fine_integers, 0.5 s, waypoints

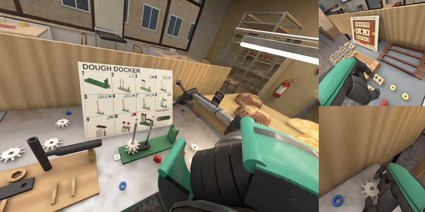R 374 -817 6, 44 0 -90, 0 -100 0, 30, tips 16 16 107, 16 78 107, 6 43 74, -10 40 66, -22 40 59. L 548 203 282, 13 -23 -97, -87 -49 0, 17, tips 15 -25 124, 15 -70 126, 6 -43 74, -10 -40 66, -21 -39 59. Base. Head -59 25. Camera 172 -79 426, 33 -77 -54, -82 -52 24
37435,-81660,602,-30584,78,-7174,3035,1619,1551,10704,1589,7844,10710,643,4329,7385,-984,3998,6565,-2170,3955,5924,54764,20316,28178,25842,-15053,3445,1687,1489,-2464,12447,1548,-6968,12602,640,-4333,7373,-986,-3995,6584,-2141,-3870,5926,0,0,0,-10254,4373

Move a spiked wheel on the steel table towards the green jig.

37231,-81636,556,-30583,79,-7175,3035,1630,1551,10696,1580,7827,10704,642,4340,7357,-986,3999,6573,-2153,3956,5933,54778,20324,28168,25841,-15052,3444,1678,1493,-2394,12442,1541,-6950,12598,636,-4342,7394,-989,-4001,6523,-2120,-3860,5922,0,3,2,-10252,4373
